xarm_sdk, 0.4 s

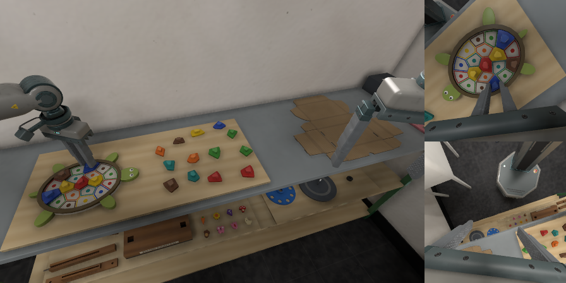R 439 -241 263, 0 0 -100, 0 100 0, 128. L 473 507 49, 0 0 -100, 6 100 0, 24. Base. Camera 134 18 573, 69 14 -71, 20 -98 0
right.set_servo_cartesian([439.4, -241.4, 262.6, -179.9, -0.1, 180.0])
right.set_gripper_position(850)
left.set_servo_cartesian([472.8, 507.2, 49.0, 179.8, -0.2, 176.8])
left.set_gripper_position(162)
base.move(0.0, 0.0, 0.0)

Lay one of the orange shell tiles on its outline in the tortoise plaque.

right.set_servo_cartesian([439.2, -241.5, 262.8, -180.0, -0.1, 180.0])
left.set_servo_cartesian([503.6, 456.5, 73.9, 179.8, 0.1, 195.6])
left.set_gripper_position(177)
